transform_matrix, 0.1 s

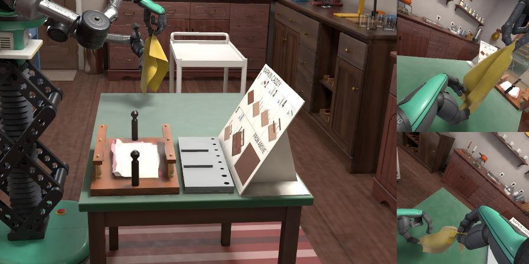R 472 51 1063, -1 3 -100, 100 7 0, 0, tips 13 35 125, 21 48 121, 4 50 121, -10 38 59, -21 37 55. L 451 128 897, -28 -84 -47, -95 31 0, 35, tips 10 -22 124, 21 -71 126, 4 -71 125, -10 -38 58, -21 -37 55. Base. Camera 371 -1967 1406, 13 93 -34, 99 -13 3
right matrix: -0.066 0.998 -0.007 0.472 0.997 0.066 0.034 0.051 0.034 -0.005 -0.999 1.063; gripper: 0.000; thumb: 0.013 0.035 0.125; index: 0.021 0.048 0.121; middle: 0.004 0.050 0.121; ring: -0.010 0.038 0.059; little: -0.021 0.037 0.055
left matrix: -0.147 -0.950 -0.276 0.451 -0.449 0.313 -0.837 0.128 0.881 0.001 -0.472 0.897; gripper: 0.035; thumb: 0.010 -0.022 0.124; index: 0.021 -0.071 0.126; middle: 0.004 -0.071 0.125; ring: -0.010 -0.038 0.058; little: -0.021 -0.037 0.055
base: 0.000 0.000 0.000

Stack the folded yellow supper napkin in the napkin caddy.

right matrix: -0.066 0.998 -0.007 0.472 0.997 0.066 0.034 0.052 0.035 -0.005 -0.999 1.063; thumb: 0.014 0.040 0.124; index: 0.020 0.045 0.119; middle: 0.005 0.048 0.120
left matrix: -0.147 -0.950 -0.275 0.448 -0.448 0.312 -0.838 0.118 0.882 0.000 -0.472 0.892; middle: 0.004 -0.072 0.125; ring: -0.010 -0.038 0.059; little: -0.020 -0.037 0.055
